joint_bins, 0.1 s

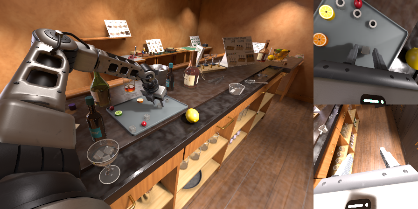R joints 113 64 -91 119 63 -64 -125, 530 -232 247, 84 12 -53, 14 -99 0, 76. L joints -42 116 19 85 -83 39 31, 522 518 35, 48 14 -87, 29 -96 0, 40. Torso joints 483. Base. Head 48 30. Camera 101 67 382, 58 64 -50, 74 -67 0

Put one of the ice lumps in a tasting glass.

128 128 128 128 128 128 128 177 128 128 128 128 128 128 128 40 128 128 128 128 128 128
